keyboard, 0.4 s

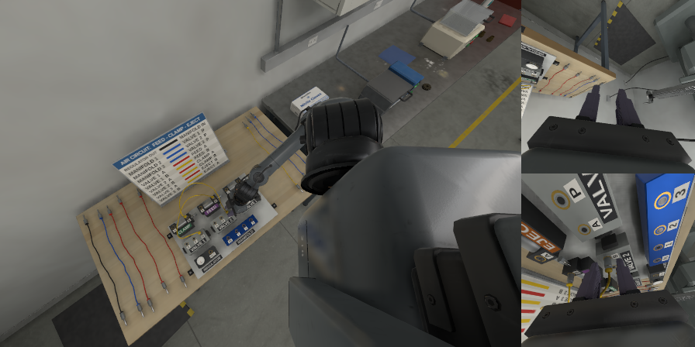R -146 885 182, -46 87 -20, 41 0 -91, 31. L -155 749 -327, -68 73 5, -24 -16 -96, 31. Base. Head -87 67. Camera 965, 0 92 39, 100 0 0

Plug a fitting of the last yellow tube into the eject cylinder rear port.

R> d43 r60 w24 k7 e2 l6
